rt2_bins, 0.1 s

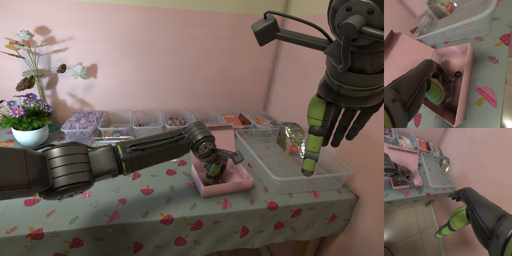R 519 -104 1031, 0 0 -100, 100 0 0, 96, tips 15 -12 123, 21 106 124, 4 106 125, -13 107 122, -28 104 102. L 676 127 753, -2 1 -100, -100 1 2, 6, tips 18 -31 107, 18 -60 108, 7 -44 65, -10 -42 58, -22 -41 52. Camera 160 -103 1197, 76 49 -42, 56 -83 5

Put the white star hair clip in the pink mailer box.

0 128 128 128 128 128 128 0 128 128 128 128 128 128 128 128 128 128 128 128 128 128 128 128 128 128 128 128 128 219 128 130 128 128 126 128 128 128 128 128 128 129 128 128 129
